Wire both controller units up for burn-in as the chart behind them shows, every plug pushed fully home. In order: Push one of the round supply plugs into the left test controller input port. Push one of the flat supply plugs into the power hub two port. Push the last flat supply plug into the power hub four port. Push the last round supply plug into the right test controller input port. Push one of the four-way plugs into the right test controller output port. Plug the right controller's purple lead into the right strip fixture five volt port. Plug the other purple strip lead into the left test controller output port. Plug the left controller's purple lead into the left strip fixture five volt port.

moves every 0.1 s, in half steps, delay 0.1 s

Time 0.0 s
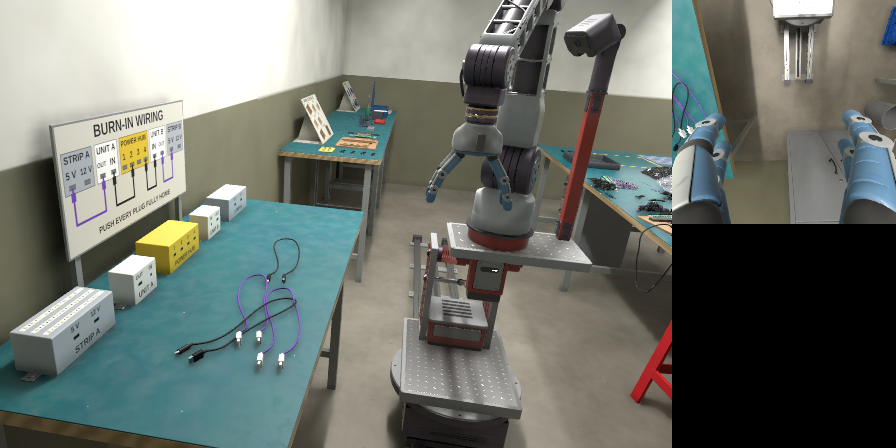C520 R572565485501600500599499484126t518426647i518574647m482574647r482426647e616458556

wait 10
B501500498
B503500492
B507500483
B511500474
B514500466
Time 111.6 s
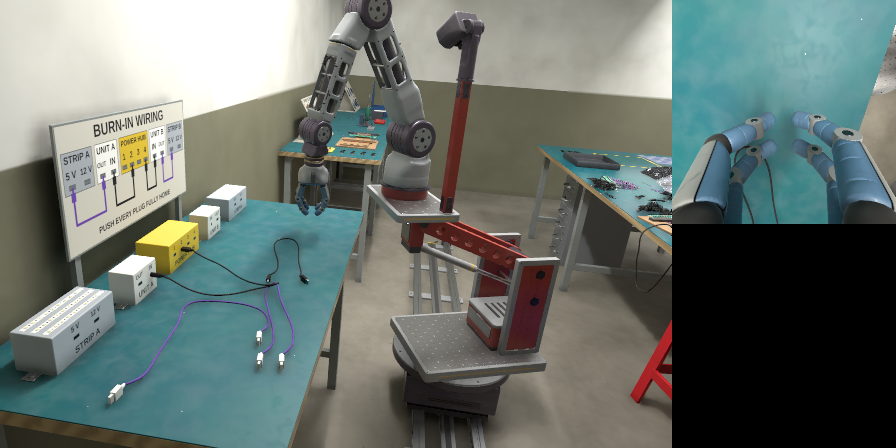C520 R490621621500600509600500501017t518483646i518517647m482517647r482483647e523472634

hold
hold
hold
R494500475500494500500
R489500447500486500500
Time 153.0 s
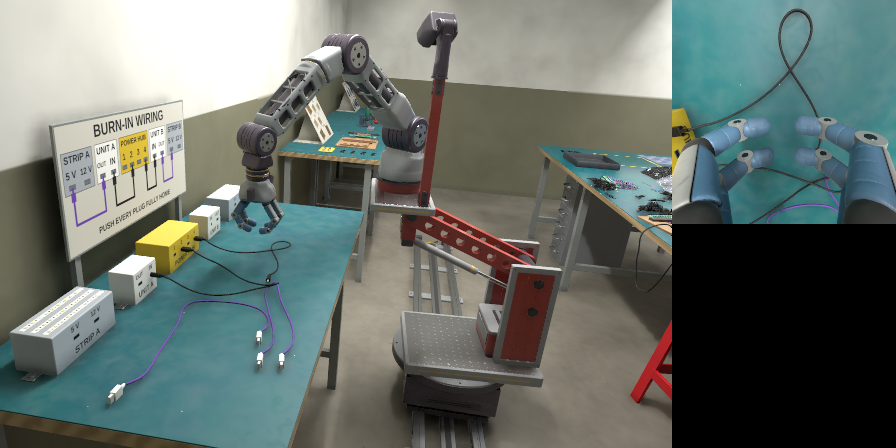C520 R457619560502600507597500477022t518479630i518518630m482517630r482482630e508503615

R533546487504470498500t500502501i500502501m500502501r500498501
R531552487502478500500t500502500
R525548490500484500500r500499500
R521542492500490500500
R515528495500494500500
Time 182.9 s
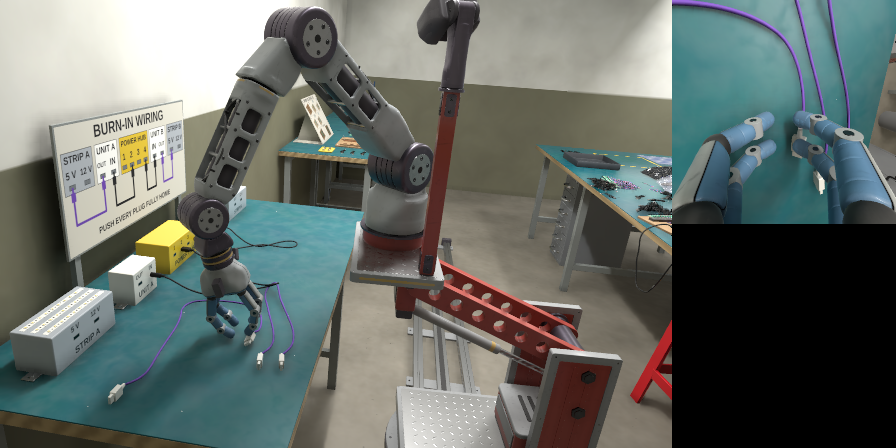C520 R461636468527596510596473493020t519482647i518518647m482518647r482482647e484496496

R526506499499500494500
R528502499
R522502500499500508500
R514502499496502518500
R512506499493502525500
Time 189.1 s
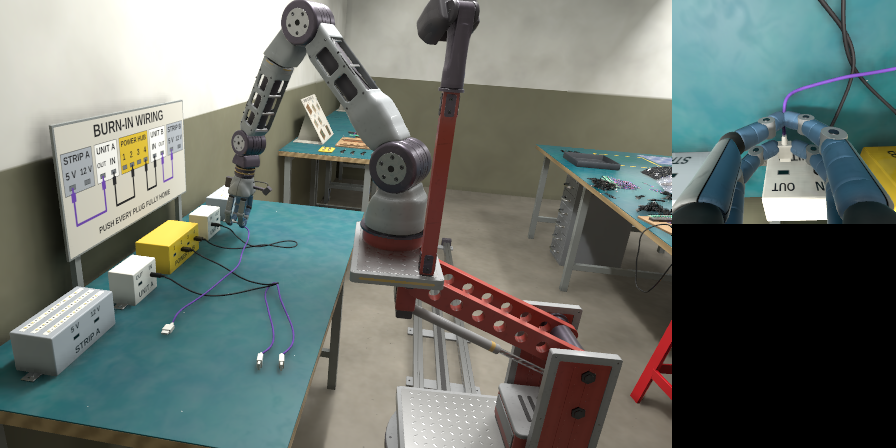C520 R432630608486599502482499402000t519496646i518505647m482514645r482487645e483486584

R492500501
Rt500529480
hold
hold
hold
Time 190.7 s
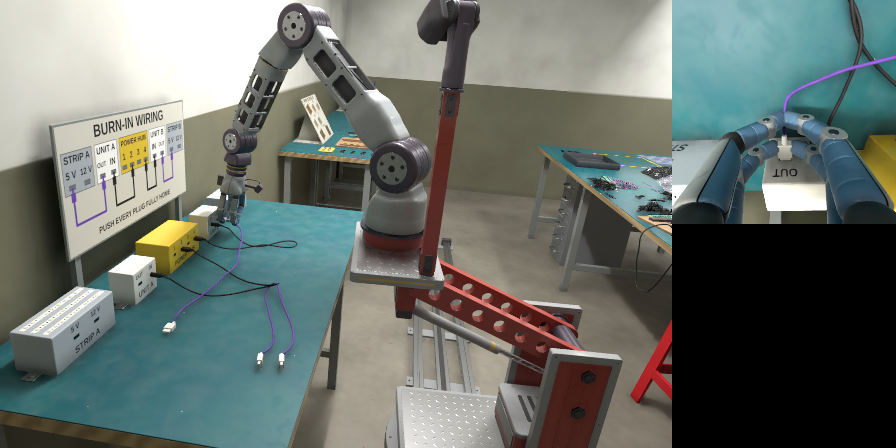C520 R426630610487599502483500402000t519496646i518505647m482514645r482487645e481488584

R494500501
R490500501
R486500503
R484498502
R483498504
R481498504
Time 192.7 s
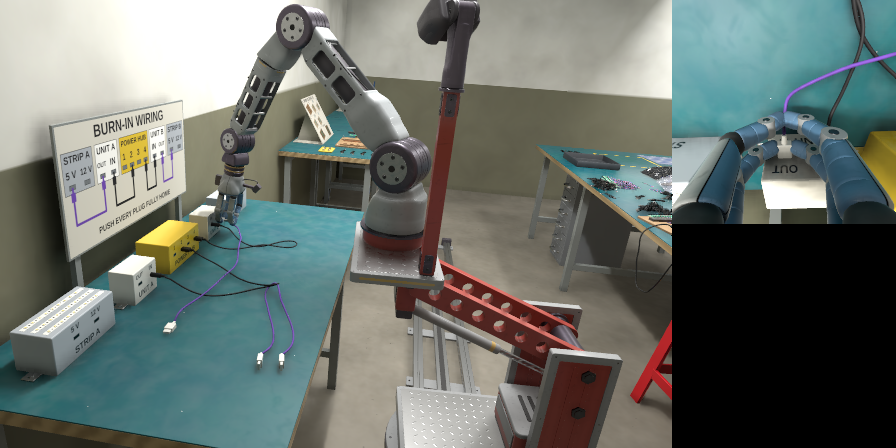C520 R425630610487599502482499402000t519495646i518505646m482514645r482487645e480489584

R494496501t500486501i500516501m500506502r500494502
R496494502i500514502m500506501r500494501
R502488500m500504501
R506482499m500501500r500498500
R510474499r500501500
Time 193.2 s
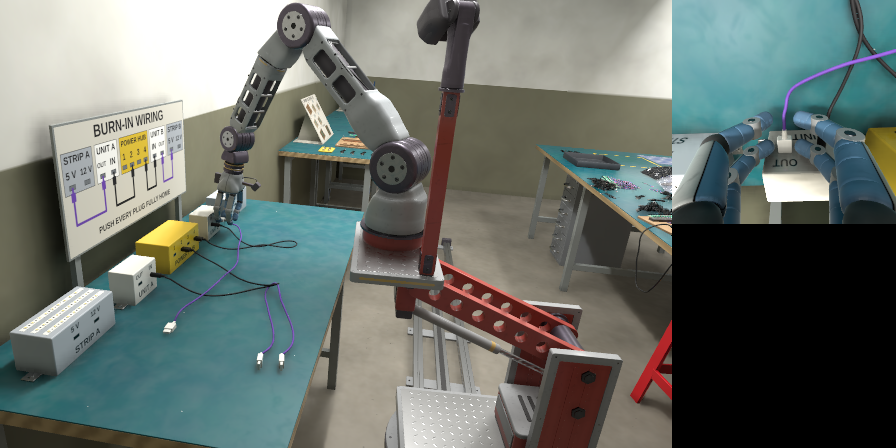C520 R424628610486599502482499402022t519481647i518519646m482521647r482480647e481488584

R514468497m500499500r500501500
R514472497
R510482499
R506492499
hold
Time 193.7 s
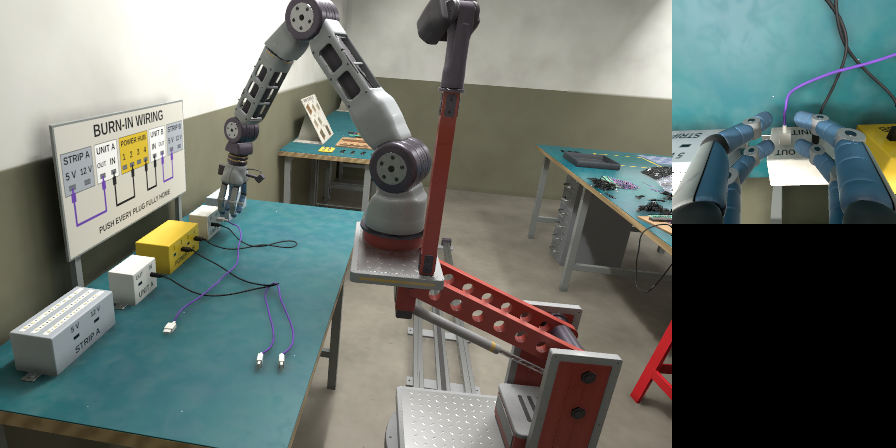C520 R427621610486599502482499402023t519480647i518519647m482520647r482480647e486483582

R500500500
hold
R504498498t500502500i500498500m500498500r500502500
R523484490500498500500t500504499i500495499m500495499r500505499
R540472478500492498500t500501500i500499500m500499500r500501500
R538472441500476496500
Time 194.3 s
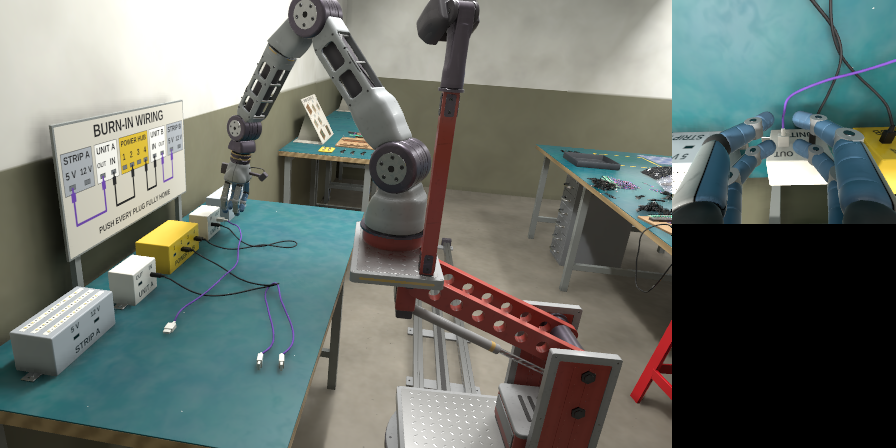C520 R431619608486599502484500401018t519483646i518517646m482517646r482483646e488481581

R523480406501460494500t500499500m500501500
R507488386501450492500
R496496381499446492500
R490500378501446492500
R488498378501446492500
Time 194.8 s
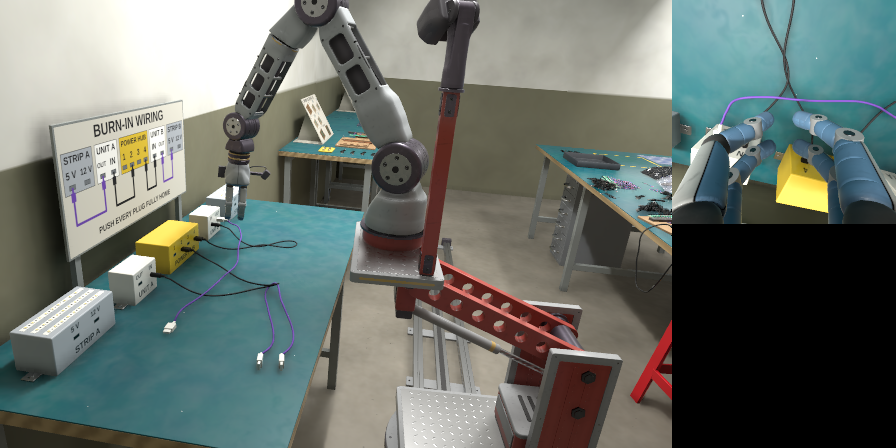C520 R434615581492600498524500403020t519482646i518518646m482518646r482482647e492475568

R486498378503446492500
R486498378503446492500
R486498378503446492500
R486498378505446494500
R486500376505448494500
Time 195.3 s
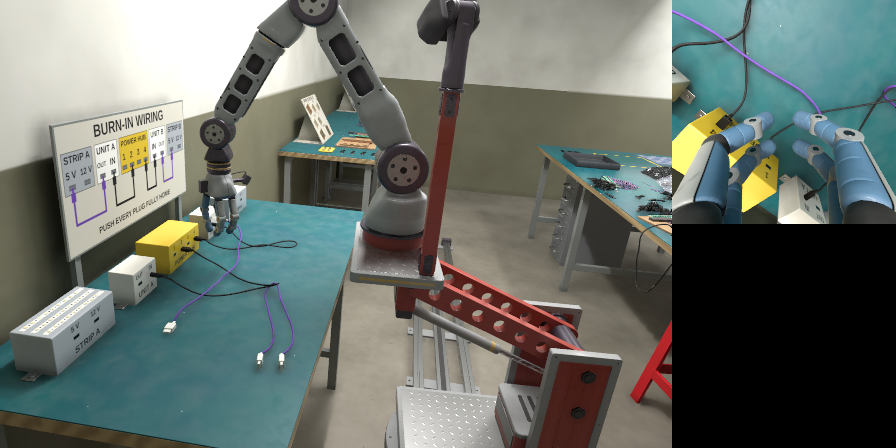C520 R431615548500600500569500427020t519482646i518518646m482518646r482482647e488475550

R484500374505448494500
R484498374506446497500
R484500374506446497500
R486516378504450496500
R487532384504456498500
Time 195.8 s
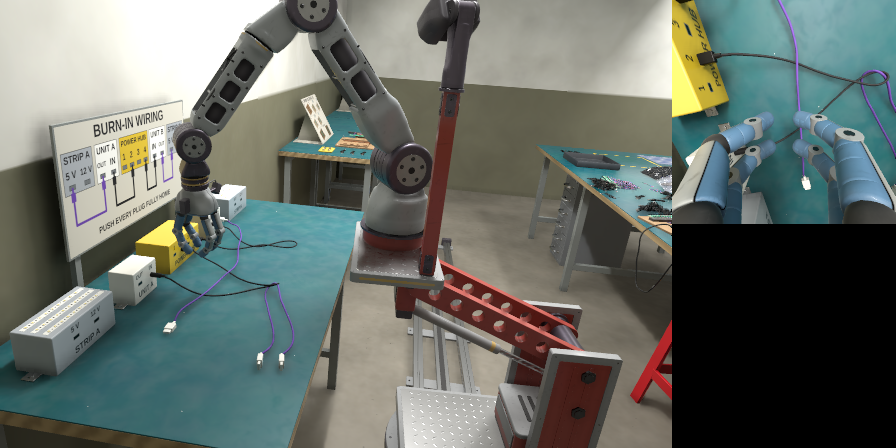C520 R427615514502600508595500469020t519482646i518518646m482518646r482482647e485479531

R493550409502470500500
R496562437500484500500
R498556462500492500500
R498540476
R501520490
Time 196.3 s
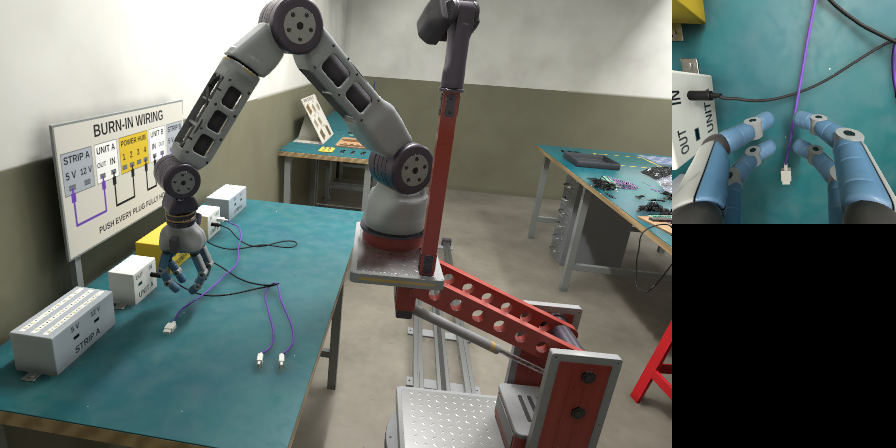C520 R426628495501599510599500490020t519482646i518518646m482518646r482482647e477490515

hold
R500500500
hold
R498500496t500498500i500502500m500503500r500498500
R498502478i500503500r500497500
R496506457t500498500
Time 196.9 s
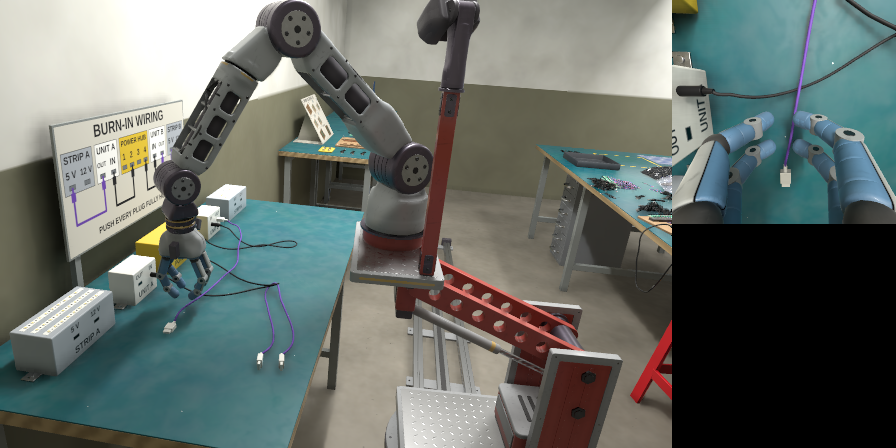C520 R426630494501599510599500489021t519482646i518518646m482518646r482482647e476492514

R494510443502500500500
R494512441504500500500
R494520443
R495528451502500500500
R497532472
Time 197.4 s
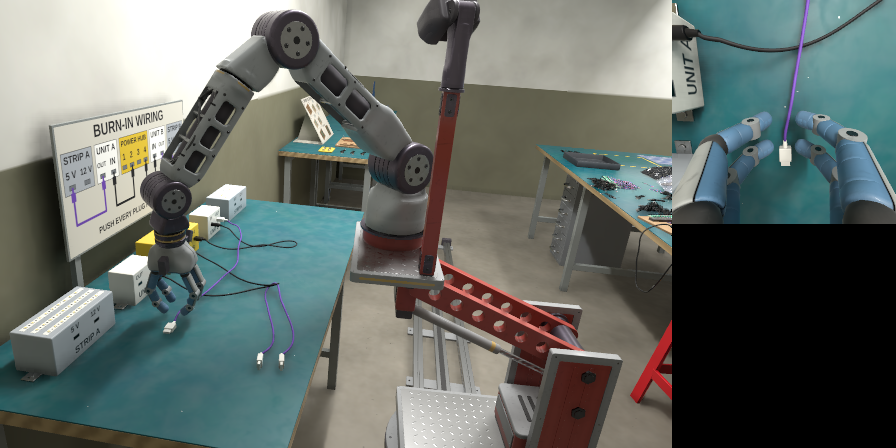C520 R424633480501599512599500490025t519480646i518521647m482521646r482479647e475498505

R499528490
R500518500
R500508500
Rm500500501
hold
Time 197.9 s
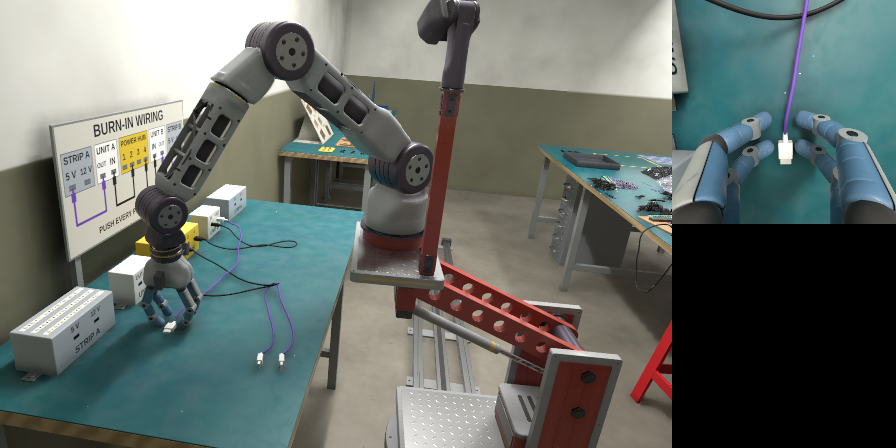C520 R424638476501599512599500490025t519480646i518521647m482521646r482480646e474502502

Rt500501500i500498500r500500501
Rt500504500i500495500m500497501r500504501
hold
Rt500504500i500495500m500496500r500505500
Rt500504500i500495500m500495500r500506500
Rt500504500i500495500m500495500
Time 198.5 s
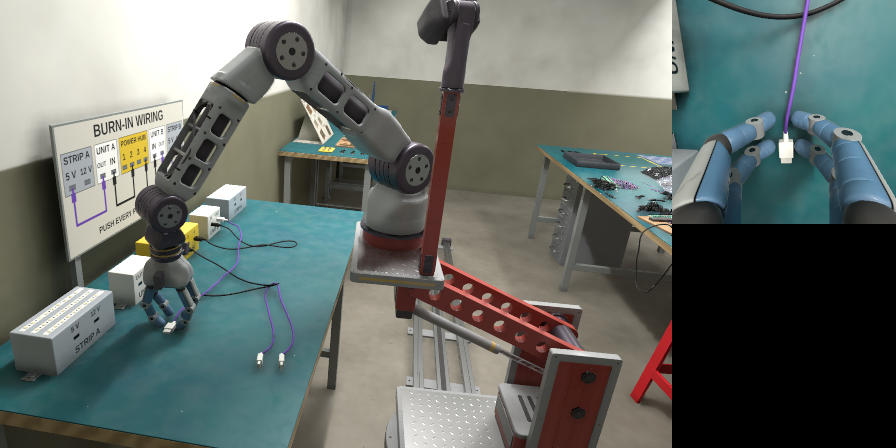C520 R424638476501599512599500490016t519484646i518516647m482520647r482481647e474502502

Rt500504500i500495500m500495500r500505500
Rt500504500i500495500m500495500r500506500
Rt500504500i500495500m500495500
Rt500504500i500495500m500499500r500503500
Rt500504501i500495500r500501500
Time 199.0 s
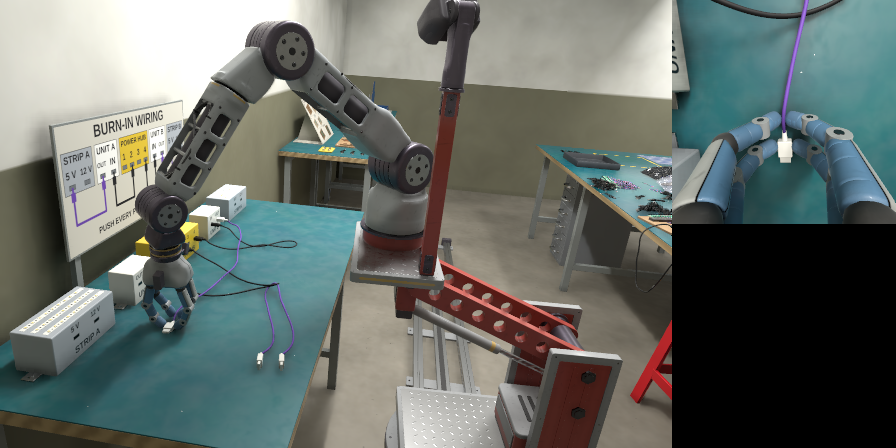C520 R424638476500599512599501489002t519490646i518509647m482516647r482484647e474502502

Rt500505500i500494499r500501499
Rt500506500i500493499
Ri500496499
Rt500514493i500480490m500484494r500518493
Rt500525485i500464477m500468484r500534483
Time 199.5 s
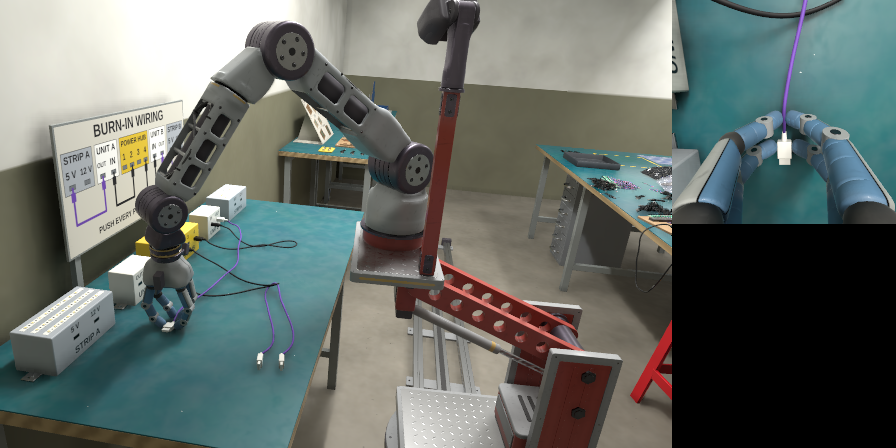C520 R424638476501599512599501489001t519492649i518509649m482516646r482484646e474502502

Rt500533477i500454464m500458473r500543472
Rr500541473
Rt499529480i500457467
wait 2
R500476504502502500500
R503446514502506500500
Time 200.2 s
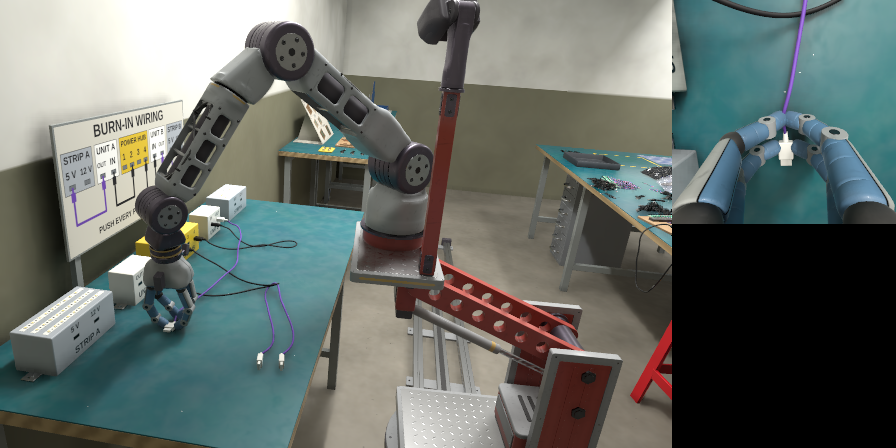C520 R424638476501599512599500490000t519497646i518506647m482515645r482488645e473502502

R508424543502520500500
R513426576502536498500t499523485i500463474m500465481r500533480
R514444600502542498500t499517491i500470483m500473488r500525488
R517468614502540498500t499516491i500472484m500475489r500524489
R518486622502536498500t499515492i500474485m500476490r500522490
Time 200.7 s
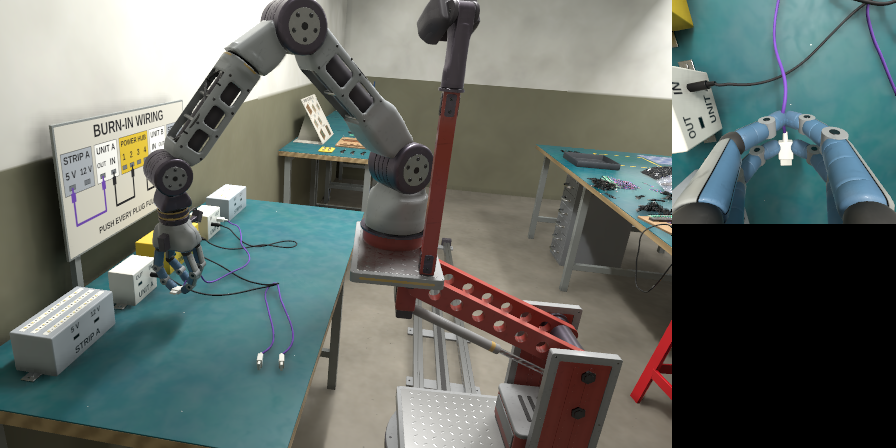C520 R426623488504599512596500471000t519497646i518506647m482515645r482488645e480489514

R518496624504532498500t499514493i500476487m500479491r500520491
R516502624504530498500
R516500622502530498500
R516500622502530498500
R516500622502530498500
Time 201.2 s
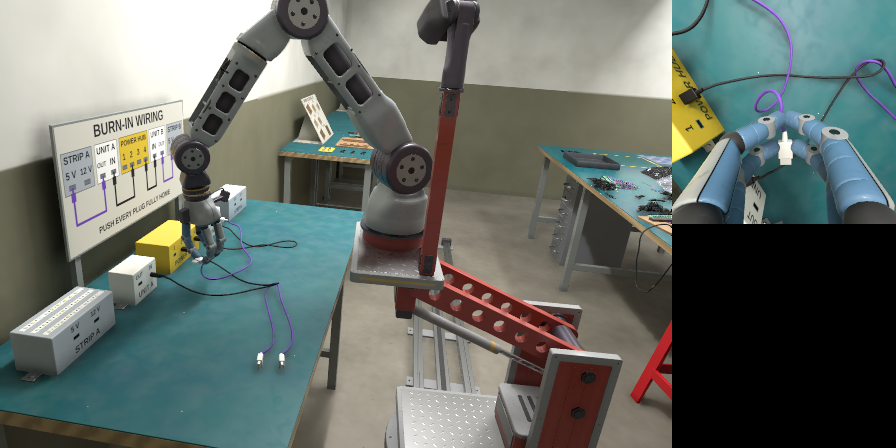C520 R431620524510599512580500440000t519496646i518506648m482515646r482487646e480482532

R516500622502530498500
R516500622502528498500
R514500622502528498500t499517491i500472484m500474488r500525488
R514502622502530498500t499520488i500468480m500470485r500529484
R514502622504530498500t499519489i500470481m500472486r500527485
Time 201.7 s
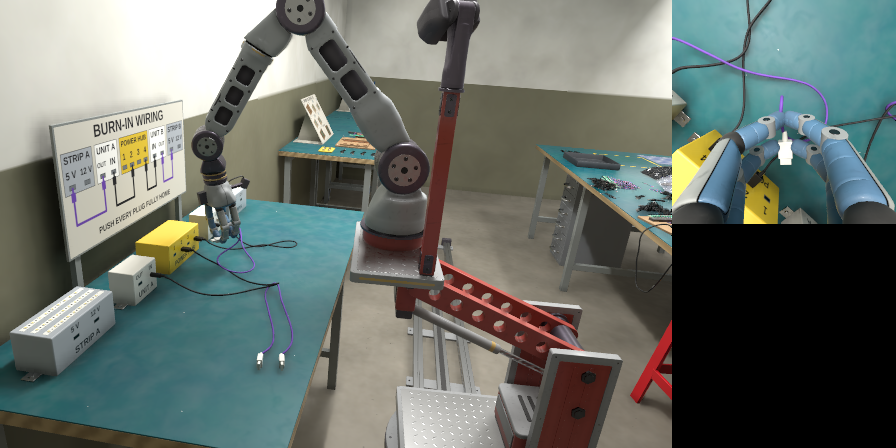C520 R435620557514599509561499421000t519496646i518506647m482515646r482487646e481480551

R514500622504530498500t499514493i500476487m500479491r500521491
R514500620502530498500t499515492i500474485m500477490r500523489
R514500620502530498500t499514492i500476486m500478490r500521490
R514500622502528498500t499515492i500474486m500477490r500523489
R514500622502528498500t499514493i500476487m500478491r500521490
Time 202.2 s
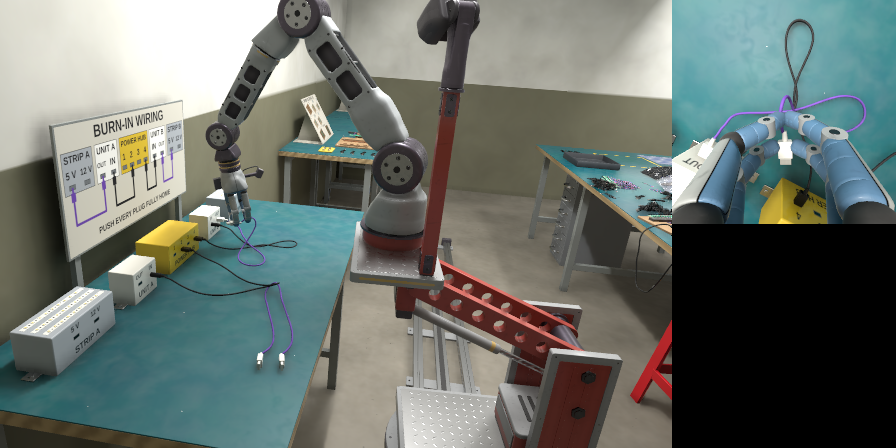C520 R439620590518598506536499407000t519496646i518506647m482515646r482487646e482482570

R512500622502530496500m500479491
R512502622500530496500
R512502622500530498500
R514506622502530498500
R511518616502532498500
